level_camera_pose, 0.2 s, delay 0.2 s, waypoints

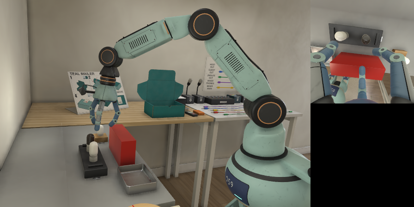R -188 268 844, -10 99 -8, 0 8 100, 80, tips 0 -71 147, 32 18 147, -32 18 147. Camera 412, 1 20 98, 100 -7 0
R453567461490599492500508600080t500500500i500500500m500500500

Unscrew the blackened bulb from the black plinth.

R447567459496600496572506569061t500527500i499499500m502499500
